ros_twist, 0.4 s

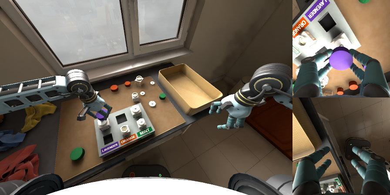R 324 -322 194, 0 0 -100, -100 -9 0, 53, tips 19 -35 131, 19 34 131, -19 34 131, -19 -34 131. L 380 228 137, 2 0 -100, 21 98 0, 35, tips 19 25 130, 19 -27 131, -19 -27 131, -19 26 131. Base. Head 0 51. Camera 128 0 583, 63 0 -78, 0 -100 0

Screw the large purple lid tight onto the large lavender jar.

right_twist: {linear: {x: 0.000, y: 0.001, z: 0.000}, angular: {x: 0.00, y: 0.00, z: 0.00}}
right_gripper: {position: 0.053}
right_thumb: {thumb_x: 0.000, thumb_y: 0.000, thumb_z: 0.000}
right_index: {index_x: 0.000, index_y: 0.000, index_z: 0.000}
right_middle: {middle_x: 0.000, middle_y: 0.000, middle_z: 0.000}
right_ring: {ring_x: 0.000, ring_y: 0.000, ring_z: 0.000}
left_twist: {linear: {x: -0.016, y: 0.007, z: -0.022}, angular: {x: 0.00, y: -0.01, z: 0.26}}
left_gripper: {position: 0.020}
left_thumb: {thumb_x: 0.000, thumb_y: 0.000, thumb_z: 0.000}
left_index: {index_x: 0.000, index_y: 0.000, index_z: 0.000}
left_middle: {middle_x: 0.000, middle_y: 0.000, middle_z: 0.000}
left_ring: {ring_x: 0.000, ring_y: 0.000, ring_z: 0.000}
cmd_vel: {linear: {x: 0.000, y: 0.000}, angular: {z: 0.000}}
head: {pan: 0.00, tilt: 0.00}
